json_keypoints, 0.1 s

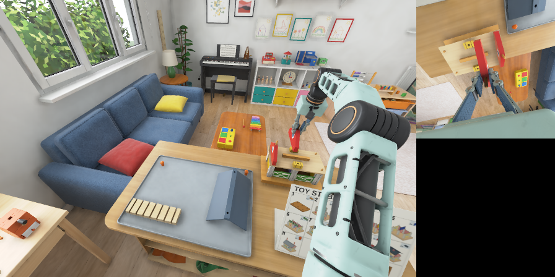R 739 -126 327, 20 0 -98, 0 100 0, 17. Base. Camera 3 154 810, 75 17 -63, 22 -98 0
{"arm": {"points": [714.1, -126.7, 444.7, 738.7, -144.9, 327.2, 738.6, -107.8, 327.3]}, "base": [0.0, 0.0, 0.000]}

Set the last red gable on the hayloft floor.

{"arm": {"points": [714.1, -126.4, 445.1, 738.7, -140.6, 327.6, 738.6, -111.5, 327.7]}, "base": [-0.2, -33.3, 0.000]}
